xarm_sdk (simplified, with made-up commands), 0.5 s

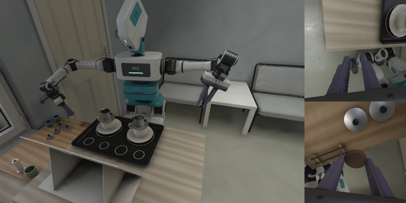R 288 -505 783, -25 22 -94, -67 -74 0, 49. L 400 427 1004, 0 -34 -94, 0 -94 34, 24. Base. Camera 1139 301 1438, -85 -16 -50, -17 98 -3
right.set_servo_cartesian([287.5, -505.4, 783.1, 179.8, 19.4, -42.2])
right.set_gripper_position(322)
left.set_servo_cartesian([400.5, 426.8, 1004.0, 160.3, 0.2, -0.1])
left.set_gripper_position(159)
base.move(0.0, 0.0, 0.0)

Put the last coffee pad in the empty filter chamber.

right.set_servo_cartesian([318.8, -414.5, 858.2, 180.1, 20.3, -43.6])
right.set_gripper_position(256)
left.set_servo_cartesian([400.4, 426.7, 1004.1, 160.2, 0.2, -0.1])
base.move(-0.1, 0.0, 0.0)
